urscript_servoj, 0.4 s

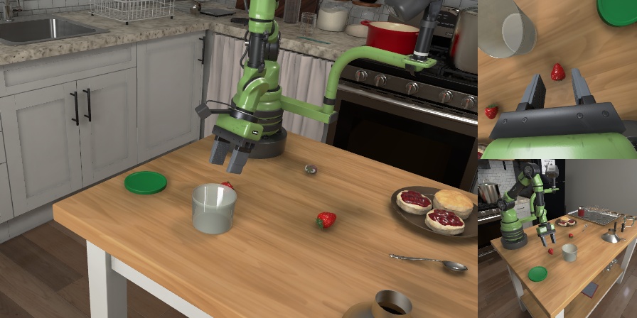R joints -28 45 134 42 -25 11, 269 101 76, 38 -4 -92, -20 -98 -4, 47. Camera 1044 639 547, -75 -49 -44, -58 81 9
servoj([-0.4943, 0.7861, 2.3334, 0.7370, -0.4369, 0.1841])
rq_move(128)

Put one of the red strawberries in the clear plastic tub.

servoj([-0.5157, 0.8164, 2.3270, 0.7689, -0.4805, 0.1242])
